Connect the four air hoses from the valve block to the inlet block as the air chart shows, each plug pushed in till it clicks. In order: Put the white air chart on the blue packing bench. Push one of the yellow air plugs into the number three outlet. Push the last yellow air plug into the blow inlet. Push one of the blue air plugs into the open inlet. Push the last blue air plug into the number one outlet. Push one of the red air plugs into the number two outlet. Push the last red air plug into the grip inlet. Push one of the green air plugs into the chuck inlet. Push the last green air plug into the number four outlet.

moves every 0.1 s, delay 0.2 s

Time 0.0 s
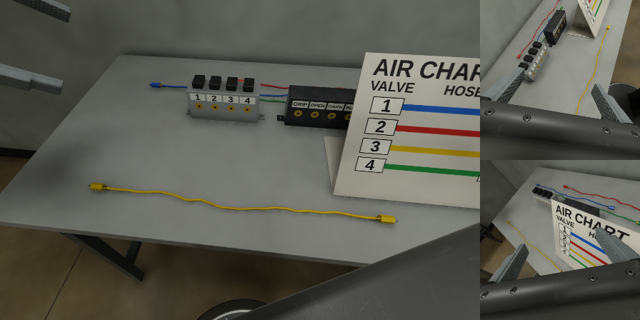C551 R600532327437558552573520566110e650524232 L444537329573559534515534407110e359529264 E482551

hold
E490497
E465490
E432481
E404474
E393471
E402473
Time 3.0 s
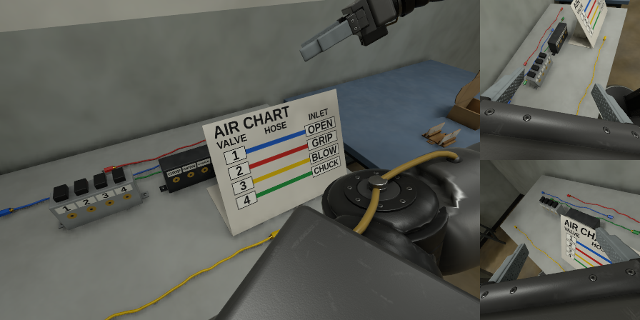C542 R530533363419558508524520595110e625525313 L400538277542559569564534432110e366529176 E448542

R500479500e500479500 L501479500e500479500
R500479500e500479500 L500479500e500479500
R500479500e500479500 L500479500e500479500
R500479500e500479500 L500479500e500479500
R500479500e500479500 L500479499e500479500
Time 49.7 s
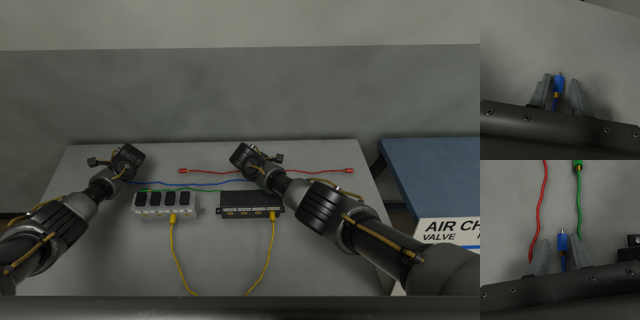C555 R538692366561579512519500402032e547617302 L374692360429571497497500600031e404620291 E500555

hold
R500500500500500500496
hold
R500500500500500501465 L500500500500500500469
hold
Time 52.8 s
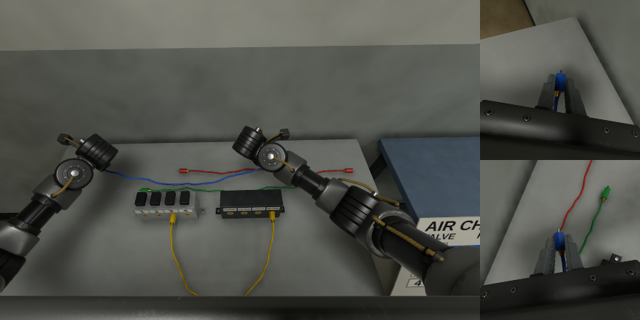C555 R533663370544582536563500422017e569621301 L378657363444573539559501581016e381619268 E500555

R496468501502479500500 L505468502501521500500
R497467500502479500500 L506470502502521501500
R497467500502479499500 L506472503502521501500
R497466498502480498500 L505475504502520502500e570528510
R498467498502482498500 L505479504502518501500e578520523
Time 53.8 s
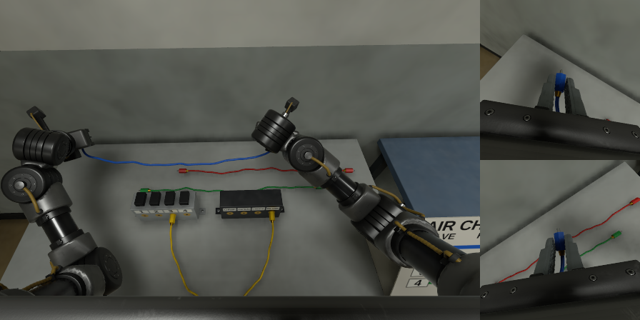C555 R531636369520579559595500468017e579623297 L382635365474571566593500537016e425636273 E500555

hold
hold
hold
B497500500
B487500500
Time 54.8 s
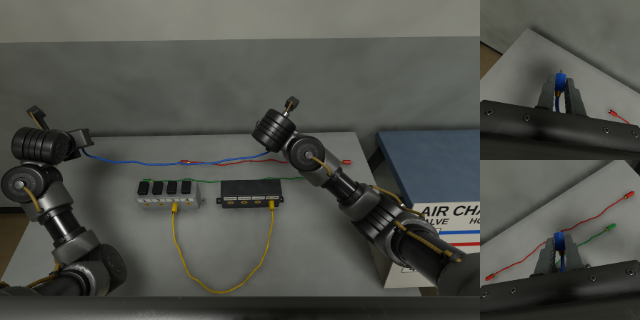C555 R531636369520579558595500468017e580623297 L382636365474571566593500537016e425636272 E500555

B441500500
B447500500
B455500501
B468500501
B482500500
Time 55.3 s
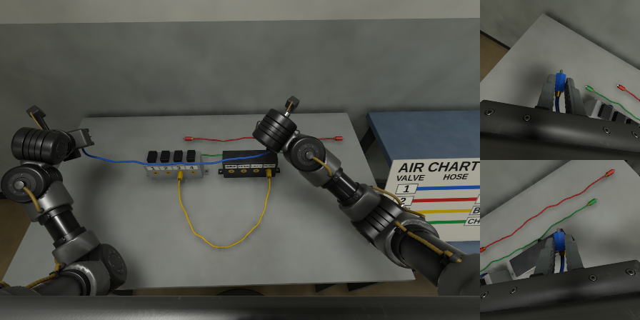C554 R531636369519579559595500468017e580623298 L382635365474570566593500537016e425636274 E500555

hold
hold
hold
hold
hold
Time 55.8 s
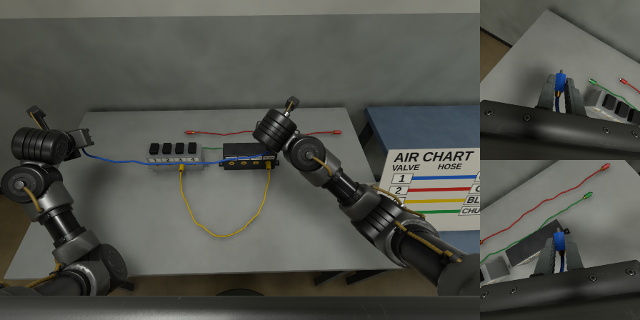C555 R531637369520579558595500468017e580623296 L382636365474571566593500537016e425636272 E500555

hold
hold
hold
hold
hold
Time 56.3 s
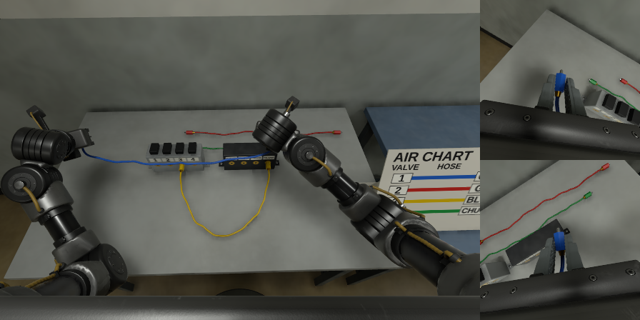C555 R531636369519579558595500468017e580623297 L382635365474571566593500537016e425636273 E500555

hold
R497504498500499501500 L504504498
R494512498501498502500 L510511499
R488525496501496503500 L520523499502502499500
R483534494502494505500 L528532497504503498500
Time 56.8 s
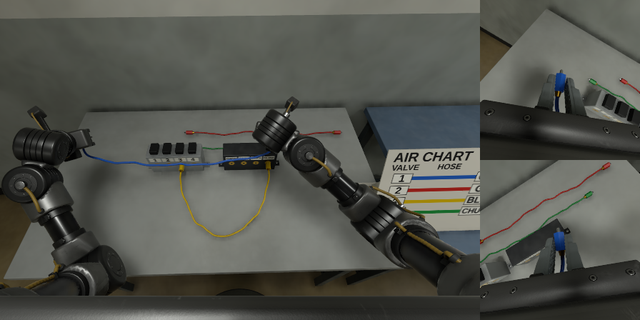C555 R530638369518579559595501469017e580623296 L384637365474571566593500537016e422637270 E500555

R477542492502492508500 L536540495505506495500e487508456
R475545492502490510500 L540544494505508492500e508509465
R474547492502488512500 L543546495504510488500
R476547493502488514500 L543546495503511487500
R476545492502488514500 L542545494501513485500
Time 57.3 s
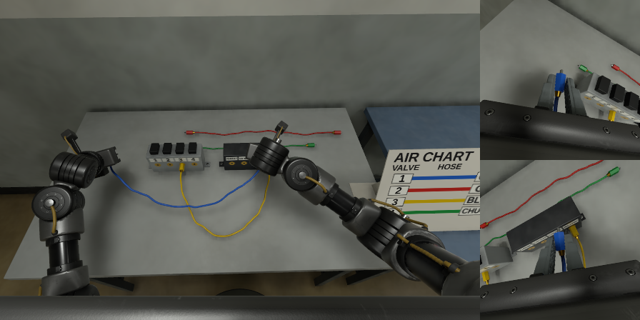C555 R521655366503578562597512481017e583626291 L398654364485568572595490529016e417640255 E500555

R475542491501489514500e501512478 L541545492500513484500e511502494
R476538492500490513500 L538543491499513485500e508501498
R479534492500491512500 L535540491499512487500
R485525495500493510500 L527529494499509490500
R491517496500496507500 L518519496500506493500
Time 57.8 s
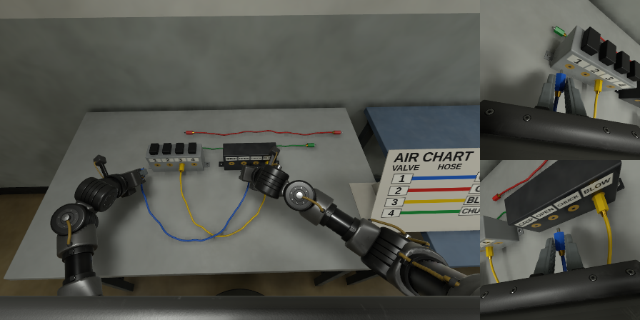C555 R509676362475575561594533498017e584632282 L418675360516567572594467509016e424642249 E500555

R495508498500498504500 L509508498
L503503499500501499500
R499499500
hold
hold
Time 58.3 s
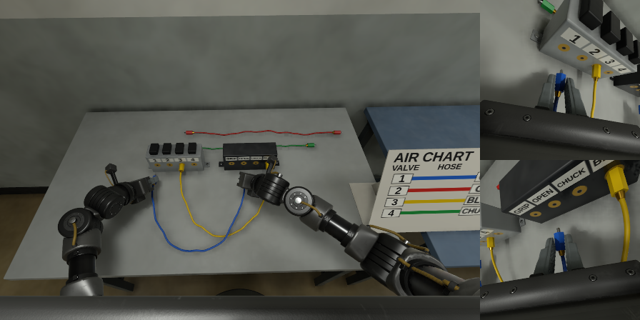C555 R505682361465572560591541503017e584633279 L424682359527565571591459503016e424642249 E500555

hold
R500500506 L499501506
R500500513 L498501513
R500501521 L498502520
R500502523499500500500 L498501524e499496523
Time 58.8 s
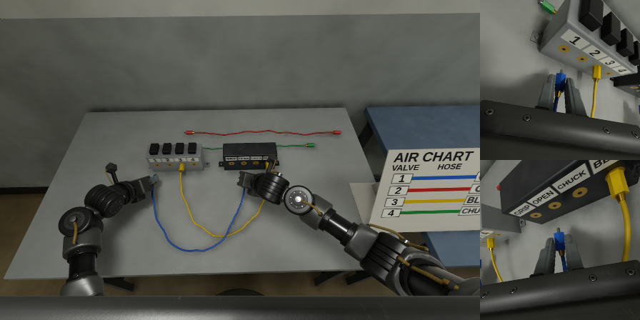C555 R505682363465572560591541503017e583633281 L424682361527565571591459503016e423642251 E500555

R500501521 L499501521e500496521
R500500517 L499500517e500497517
R500499514 L500499513500500500500
R500499512 L500499512
R500499514 L499499514
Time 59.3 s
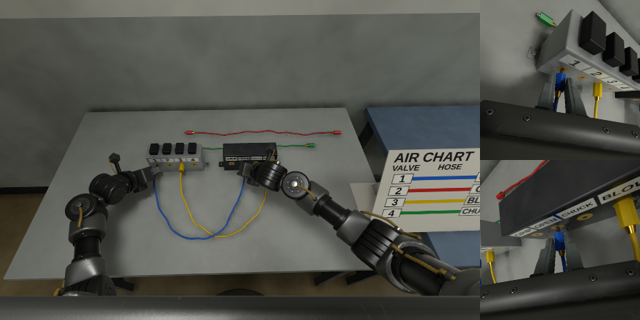C555 R505683372465573559591541503017e579630285 L423683370527566571591459503016e423640258 E500555

R500499516 L499499516
R500500515501501500500
hold
R500499507 L499500506
R500499503 L499500503
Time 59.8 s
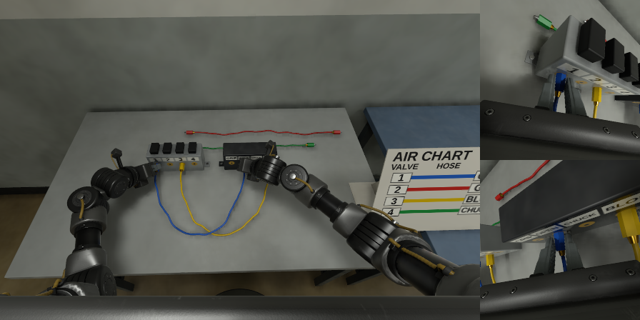C554 R505683376465574558592540503016e577629291 L423683374528567569591459503016e422639265 E500555

R500499500 L499500500
R500499498 L499499498
L499499498
hold
hold
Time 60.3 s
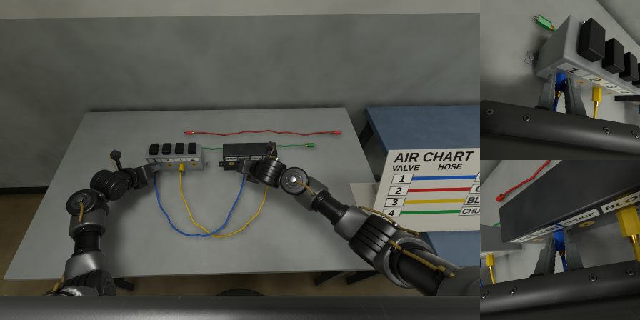C555 R505683373466573559591541503016e578629287 L423683371527566570591459502016e422640261 E500555

R501499498500500500516 L500499498500500500516
hold
hold
hold
hold
hold
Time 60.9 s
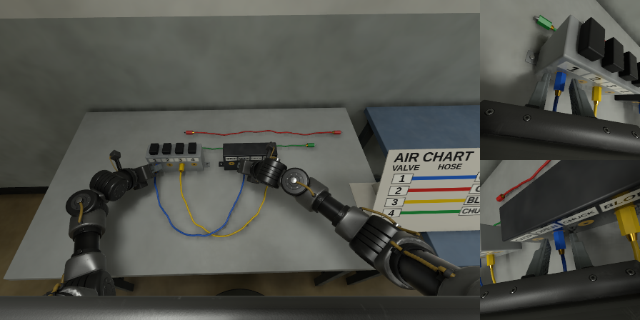C555 R505683373466573559591541503032e579630288 L423683371527566570591459502032e422640261 E500555

R501497500499500501500 L499497500501499500500
R502491497498500502500 L498490497502499500500
R505479493497499502503 L497477492506499500504e505504487
R507464489496498502500 L498461487511500499500e506505480
R508452490498499501507e509499498 L497449486511500498508e500503481
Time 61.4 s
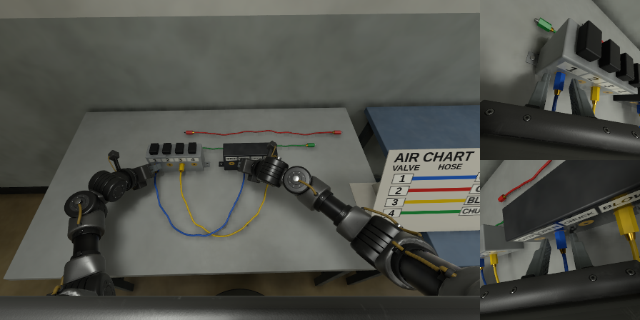C555 R506679372464574557591542502032e580630287 L423679370527563573591459502035e423640258 E500555

R509447495502500498500e505498501 L492443486507501497500e487499491
R506449500503501497504 L490447492500502498504e476494509
R503455505503501497500 L491457501493501501500e466488526
R500465506502501499500 L494468508489500502500e460483533
R500474506 L497478510490500502500e460481530
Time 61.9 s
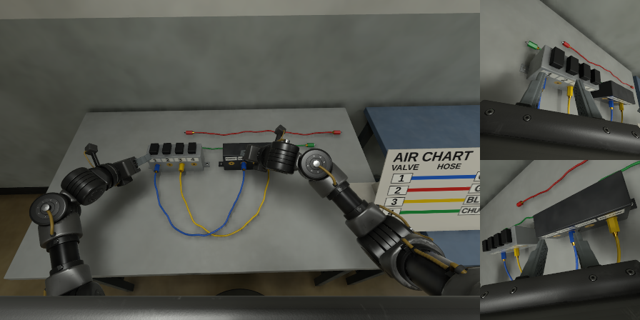C555 R509658370465573558591541503043e582629288 L420657365529556577590457498047e419641255 E500555

R501483503 L499487507493500501500e471484520
Le485491509
hold
hold
R500500500
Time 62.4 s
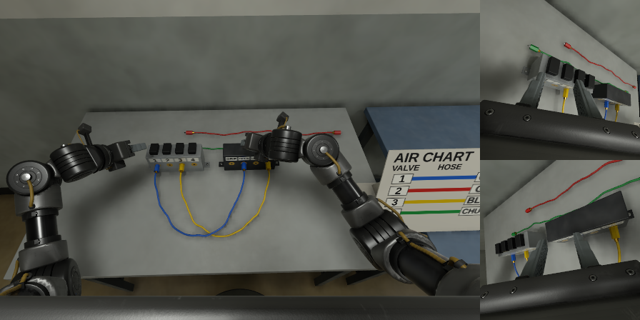C555 R510648372466573559591541503043e579628290 L419649368527566570591459503047e405634266 E500555

hold
hold
B504500500
B514500499
B528500498
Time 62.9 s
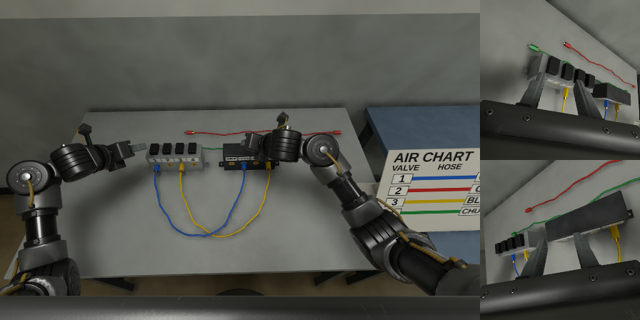C555 R510648372466573559591541503043e579628291 L419649368527566570591459503047e405634266 E500555

B541500498
L501504507 B551500498
B559500497
B562500496
B559500496
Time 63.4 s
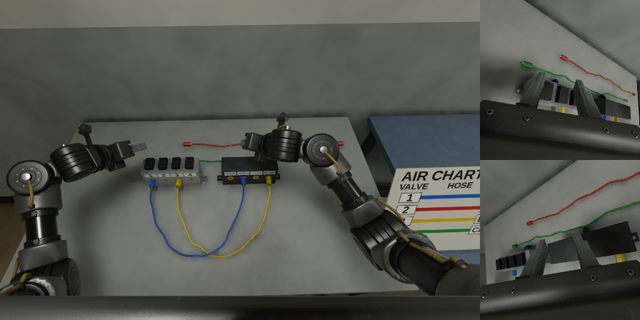C555 R510649372466573559591541503043e579628290 L419649368527566570591459503047e405634266 E500555

B552500497
B543500498
B530500498
B516500499
hold
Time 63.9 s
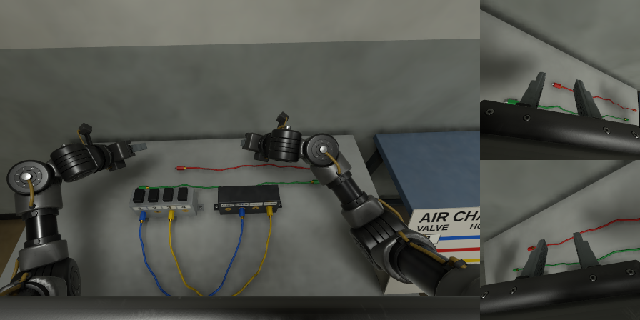C555 R510649371466573559591541503043e579628288 L419649367527566570591459503047e405633264 E500555

hold
hold
hold
hold
hold
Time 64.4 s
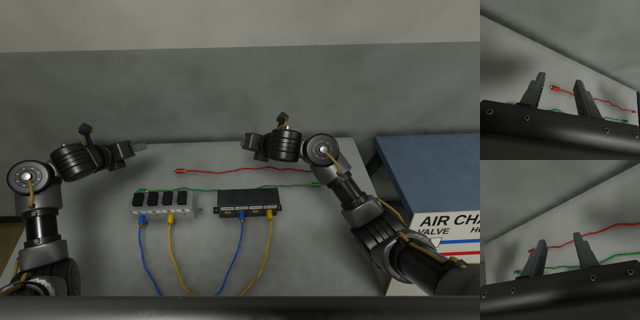C555 R510648372466573559591541503043e579628291 L419649368527566570591459503047e405634267 E500555

hold
hold
R504500499499502500500 L501500499500498501500
R509502502498504499500 L501503501499496501500e498500497
R517504504496508498500 L503506502497492502500e498501495
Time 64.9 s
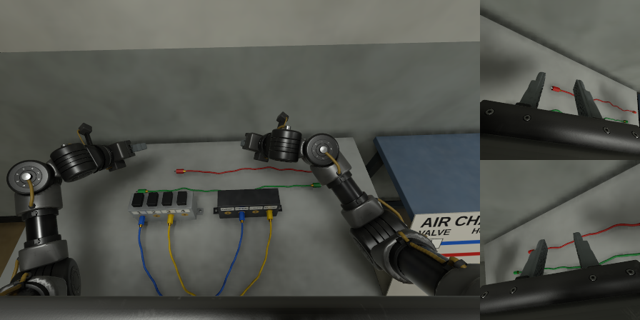C555 R510648372466573559591541502043e579628291 L419649368526566571591459504047e405634266 E500555

R524504505494512497500 L502508502497489503500
R529505505493516495500 L504509502496486504500
R532505506493517494500 L504510502496485504500
R534506507493517493500 L505511502496485503500
R534507509493518493500 L505512502496485503500
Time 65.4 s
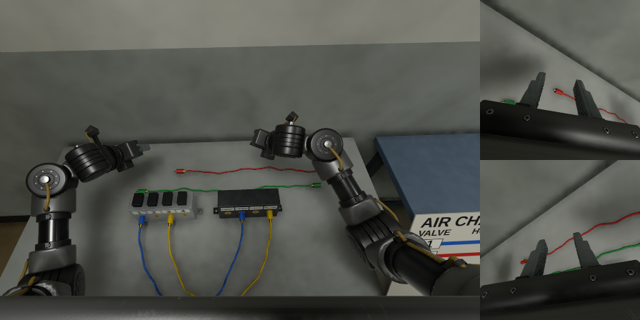C555 R521651374483580558592534480043e575628291 L421653369510571570591464523047e409636264 E500555

R535508510494518493500 L505512501495485503500
R535509510495518492500 L506512501495485503500
R537510510495518491500 L507513501495484503500
R538512510495518492500 L508514501496484503500
R540513511496518492500 L509516501496484503500
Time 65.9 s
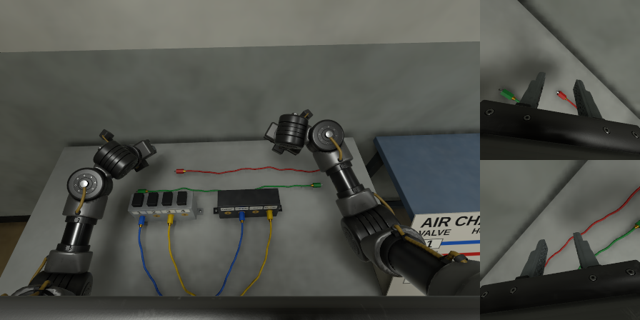C555 R538655379509586551585520451043e574625295 L424659370490576564583471547047e407635264 E500555

R542516510496518492500 L510517502496484504500
R544518510497518492500 L512517502495483504500
R546520508498518492500 L514518502495483504500
R550522506499518492500 L517518502494483504500
R551523504499518492500 L518518503494483504500
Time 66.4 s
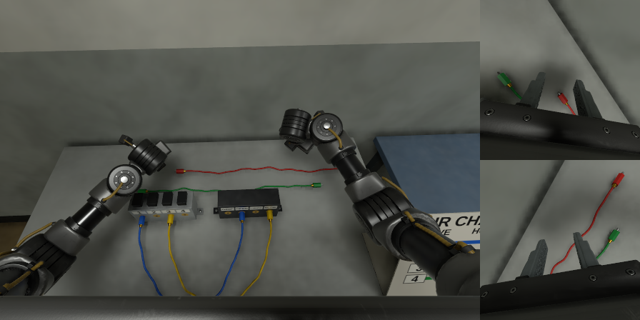C555 R557662383532586540570507429043e580620300 L428666371471579554570479568047e400627276 E500555

R553524500500518492500 L519518503494482505500
R554524496501518492500 L519518503495482505500
R553524492503517492500 L520518503495484505500
R552523489503517492500 L521517502495485505500
R548520486503516491500 L521516502495487504500
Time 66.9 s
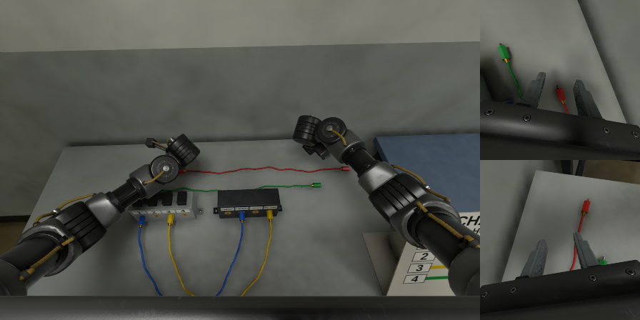C555 R584675383555579526542500409043e590613305 L437676372450580533546492589047e417623294 E500555

R542517486503514492500 L519514502496489503500
R531513488503511494500 L515512501497492502500
R520509492502507496500 L510508501499495501500
R508504496 L505504500
R502501498500501499500
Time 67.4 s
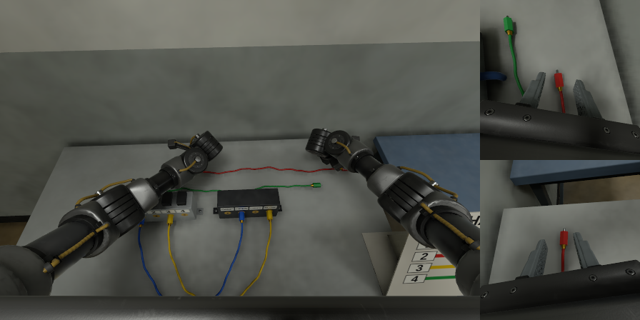C555 R603683378568571516522500403043e592612304 L445683373441579519530500595047e435620301 E500555

hold
hold
hold
R503505501500501500497 L497505502499500500503
R505511503500501500504 L494511503499499500494
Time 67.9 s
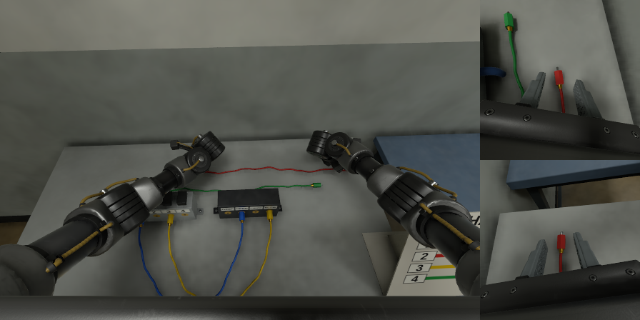C555 R604683377569571515521500402043e592612305 L446683373441579519530499596047e436620302 E500555

R506518503500501500500 L492518504
R506522503500501500500 L493522504500499500490
R504520502 L495521502
R502515501 L498516500
R500509500 L500509499
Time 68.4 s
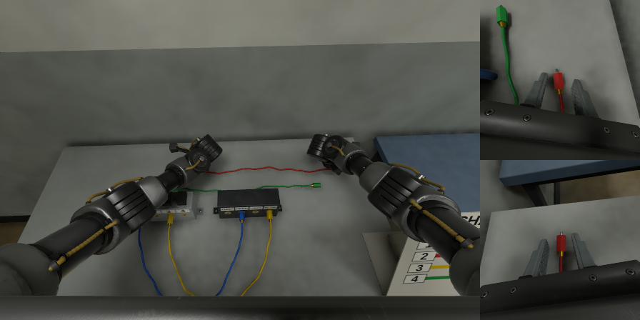C555 R606690378569571514519500402037e587611307 L443690375441579517528500596040e440619302 E500555

R499503500500500500503
hold
hold
R500500500500500500495
R500500500500500500460 L500500500500500500460
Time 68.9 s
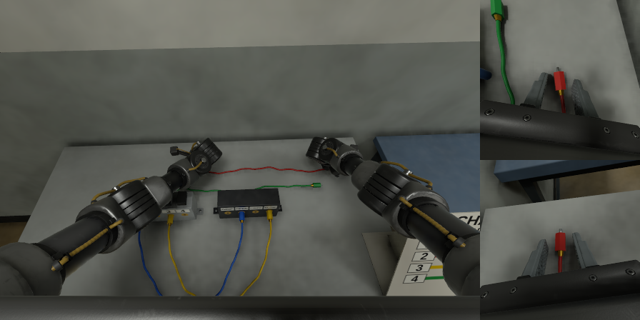C555 R606693379569571514519500402040e582611309 L443694375441579517528500596040e443618303 E500555

hold
hold
hold
hold
hold
hold
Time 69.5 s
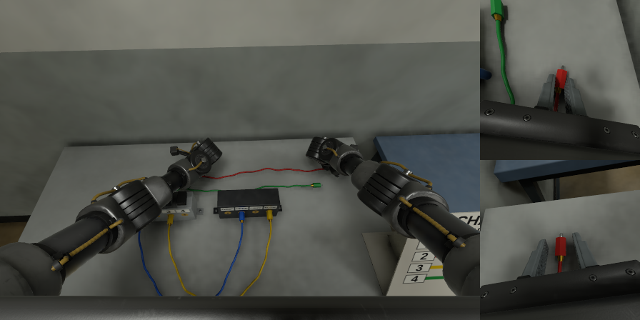C555 R606693379569571514519500402038e582611309 L443694375441579517528500596016e443618303 E500555

hold
R500498499 L500498500
R499495499500499500500 L501494500500501500500
R499489500500496500500 L501489500500504500500
R498484501500492500500 L502484500500508500500
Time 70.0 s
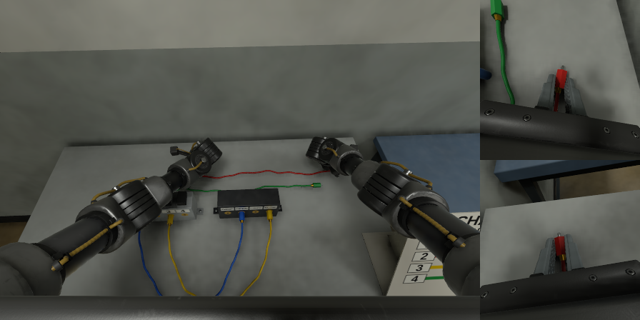C555 R606693379569571514519500402016e582611309 L443694375441579517528500596016e443618303 E500555

R498482501500489500500 L502483500500511500500
R497485501500488500500 L503485500500512500500
R498490501500491500500 L502490500500509500500
L501495501500505500500
R500499500 L500499501
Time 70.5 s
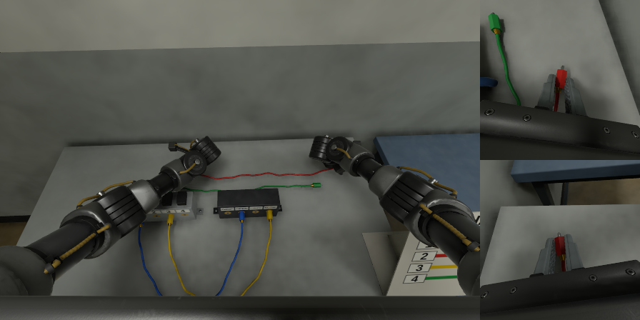C555 R605686379567571524534500406016e596612304 L444686375444579526543500591016e431621300 E500555

hold
hold
hold
R499494504500498501500 L501498499
R497487509500496501500 L502496498500501499500
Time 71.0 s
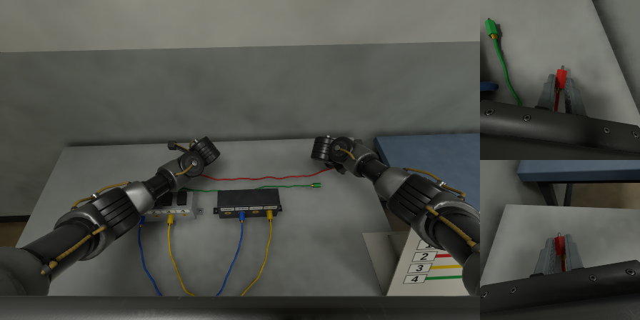C555 R605685379566571525536500407016e597612303 L444686375445579527545500589016e431621300 E500555

R494474517501492502500 L504492496500502499500
R490463520502488503500 L505486493501503499500
R486453518503484504500 L504478488502504499500
R484450512504482505500 L501471483502505498500
R482452503505481504500 L496467478501505498500
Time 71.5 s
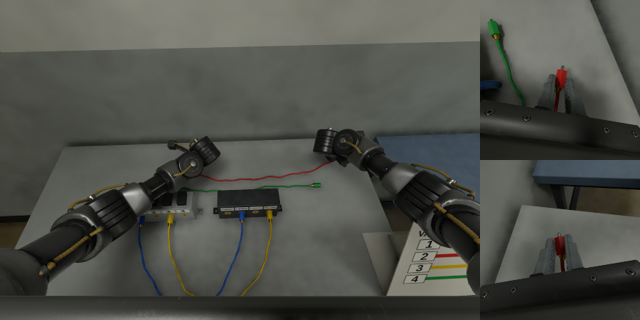C555 R602675385560572534547502412016e603608303 L446682373447579530547499588016e426622298 E500555

R481456495506480504500 L492465475501505499500
R479461487507480504500e527506473 L487464473501504499500e463498488
R479466482507481504500 L482466470501505499500
R477471476507481504500 L478467467501505498500
R476474472507481504500 L473469465501506499500
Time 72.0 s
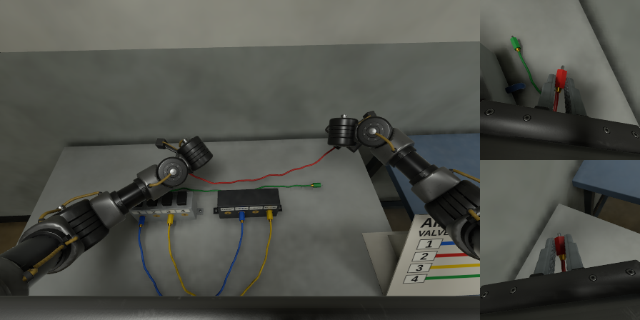C555 R594655385542572555570513430016e614608296 L444667364451580536554495584016e412622293 E500555

R474479468508481505500 L469472462501507498500
R472483466508482505500 L466476460502508498500
R470489462507483506500 L464481458502509498500
R467493459505483506500 L463486457502510498500e446483454
R464499456504483506500 L463493456502512497500
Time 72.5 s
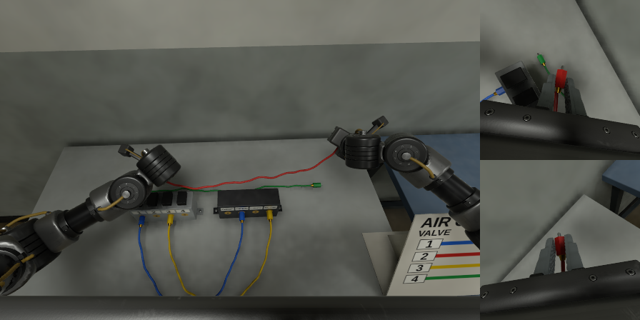C555 R582642372518565574586526457016e629606283 L431653346459580543563491577016e391621279 E500555

R462503454504484506500 L466499456503513496500
R461508453502486505500 L472504459503515496500
R461511453501488504500 L480507463503515496500
R461515456500490503500 L489511470503515496500e468464467
R462518459499492502500 L496513475503515496500e469455491
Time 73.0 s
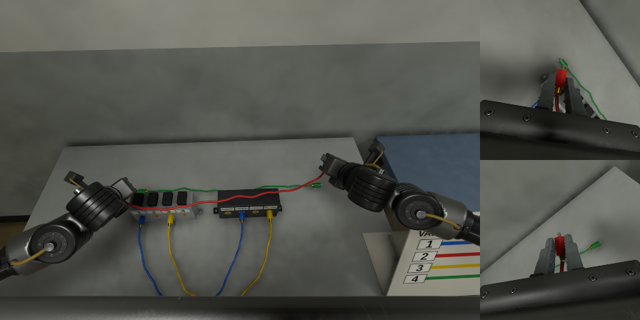C555 R563642349489561579592536484016e636607268 L414650324476580555578483560016e363606249 E500555

R460521461498493502500 L502515479503515496500e474458499
R458523463497494501500 L506517480502514495500e484472495
R456524465497495501500 L513519481501513495500e492487492
R454525467497495500500 L516519484502513495500
R453527471498495500500 L519520489502513495500
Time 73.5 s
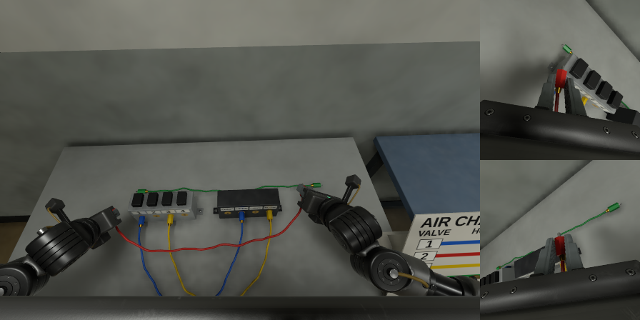C555 R543651329476563574592540496016e615630248 L414657312495578562589475539016e352591244 E500555

R452529475498496500500 L520522492502512495500
R450531479498496500500 L522523495501511495500
R449531483498497500500 L522524496501510495500
R449532487499497500500 L522526498501510496500
R450532491499497501500 L521527498501509496500
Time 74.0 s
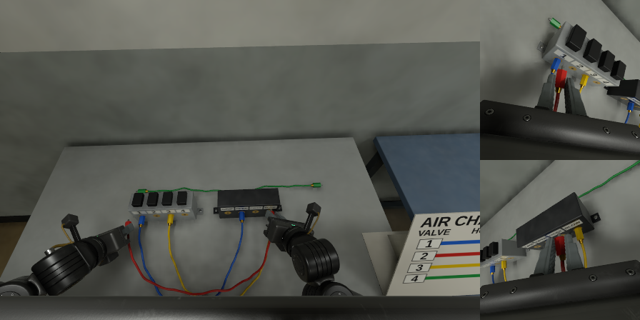C555 R522663317472565571592540500016e596639237 L422666308512576564592467521016e353593243 E500555

R452531496499497501500 L520527500501508496500
R456529499 L517526501501507496500
R467523501 L512520502500505497500
R478515501500499501500 L508513501500503498500
R489507500 L504507500
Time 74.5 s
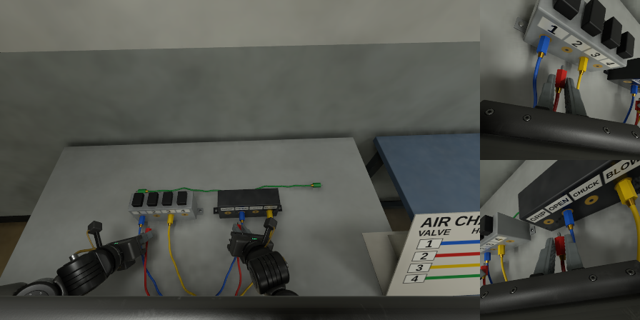C555 R498679314469566569591540503016e577643237 L432679308526574562592461507016e358601244 E500555

R496502500500499500500
R500500500 L501500499
hold
hold
R500500506 L499500506
